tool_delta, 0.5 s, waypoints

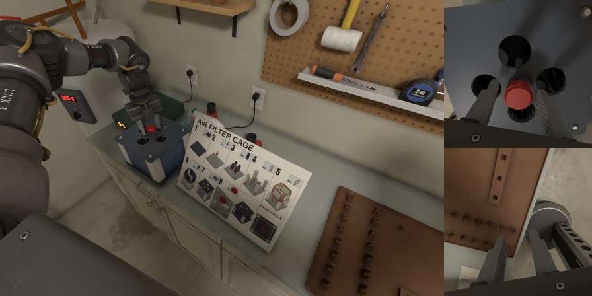R 477 390 20, 0 100 0, -9 0 -100, 30. L -275 519 607, 0 100 -1, 80 0 59, 50. Base. Head 25 46. Camera 1587, 0 72 70, 100 0 0

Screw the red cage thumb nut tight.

R501500500 L498500416499501501500 B500500500 E500500
